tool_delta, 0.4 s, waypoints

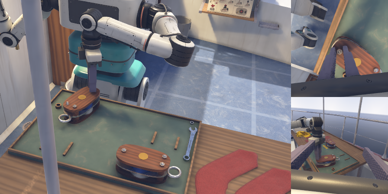R -459 438 1185, 61 7 -79, -79 7 -61, 128. L -141 682 1013, 0 100 0, 28 0 -96, 19. Base. Camera 770, 5 58 82, 100 -8 0

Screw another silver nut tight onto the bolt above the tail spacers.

L500500500500500476508
